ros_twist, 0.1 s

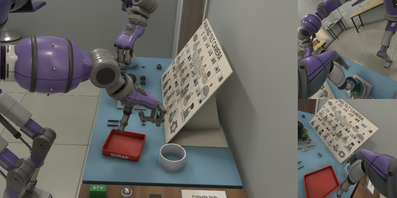R 612 -242 119, -1 1 -100, 84 54 0, 88, tips 15 -6 125, 23 97 125, 6 98 125, -10 40 66. L 500 34 149, 0 1 -100, 34 94 1, 30, tips 15 -15 125, 15 -78 126, 6 -43 74, -10 -40 66. Base. Camera 721 -887 633, -11 83 -55, 98 17 6

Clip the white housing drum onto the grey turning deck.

right_twist: {linear: {x: 0.176, y: -0.001, z: -0.080}, angular: {x: -0.02, y: -0.01, z: -0.09}}
right_gripper: {position: 0.084}
right_thumb: {thumb_x: 0.000, thumb_y: 0.000, thumb_z: 0.000}
right_index: {index_x: 0.000, index_y: 0.000, index_z: 0.000}
right_middle: {middle_x: 0.000, middle_y: 0.000, middle_z: 0.000}
right_ring: {ring_x: 0.000, ring_y: 0.000, ring_z: 0.000}
left_twist: {linear: {x: -0.032, y: 0.124, z: 0.001}, angular: {x: 0.00, y: 0.03, z: 0.65}}
left_gripper: {position: 0.030}
left_thumb: {thumb_x: 0.000, thumb_y: 0.000, thumb_z: 0.000}
left_index: {index_x: 0.000, index_y: 0.000, index_z: 0.000}
left_middle: {middle_x: 0.000, middle_y: 0.000, middle_z: 0.000}
left_ring: {ring_x: 0.000, ring_y: 0.000, ring_z: 0.000}
cmd_vel: {linear: {x: 0.000, y: 0.000}, angular: {z: 0.00}}
